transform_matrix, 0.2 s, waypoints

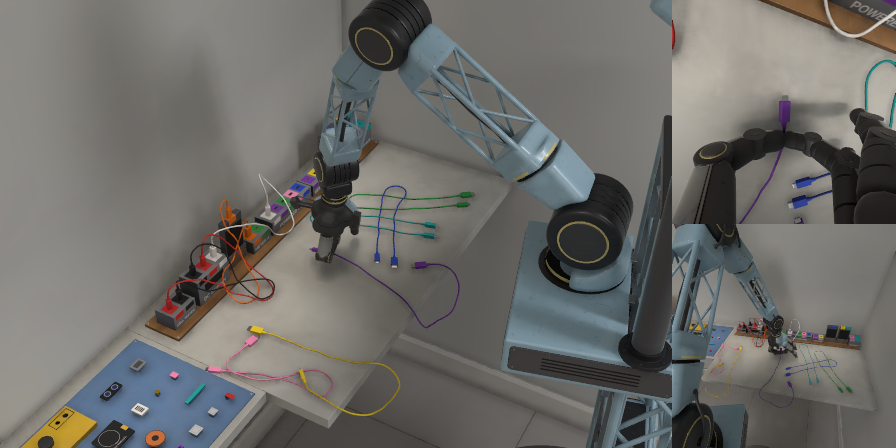R 628 -243 851, 10 -12 -99, -5 -99 11, 0, tips 0 -10 159, 30 95 176, 0 8 162, -30 95 176. Base. Camera 116 1435 2290, 22 -76 -61, -96 -27 -2
matrix: 0.994 -0.054 0.100 0.628 -0.042 -0.992 -0.118 -0.243 0.105 0.113 -0.988 0.851; gripper: 0.000; thumb: 0.000 -0.010 0.159; index: 0.030 0.095 0.176; middle: 0.000 0.008 0.162; ring: -0.030 0.095 0.176
base: 0.000 0.000 0.000

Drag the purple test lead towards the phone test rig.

matrix: 0.993 -0.050 0.107 0.636 -0.037 -0.992 -0.121 -0.247 0.112 0.116 -0.987 0.835; thumb: 0.000 0.003 0.150; middle: 0.000 -0.014 0.146; ring: -0.030 0.094 0.176
